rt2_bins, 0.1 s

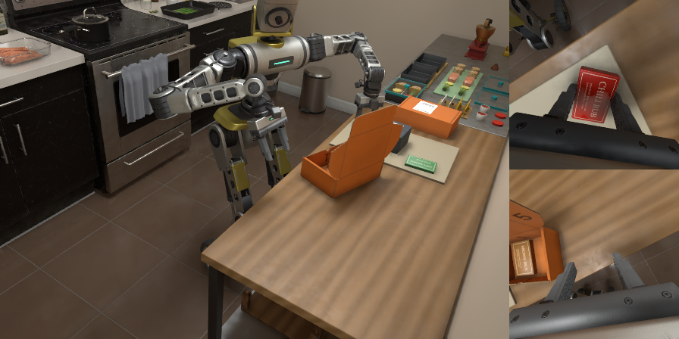R 445 -278 1019, 40 17 -90, 7 -99 -16, 60. L 265 371 875, 0 0 -100, 38 92 0, 55. Base. Camera 1255 -1028 1684, -64 53 -56, 60 80 7

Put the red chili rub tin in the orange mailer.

0 128 128 128 128 128 128 116 128 128 128 128 128 128 137 128 128 128
